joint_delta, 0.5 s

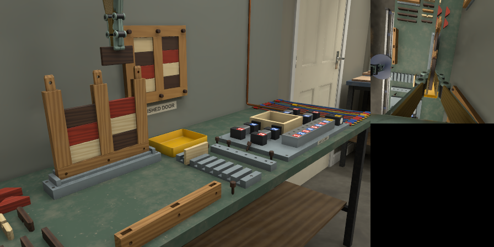R joints -18 43 56 0 81 108, 935 293 395, 0 0 -100, 100 0 0, 11. Torso joints 135. Base. Camera 87 803 412, 71 -65 -28, -69 -73 -3

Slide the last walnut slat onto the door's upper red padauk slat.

R500509529500463500489
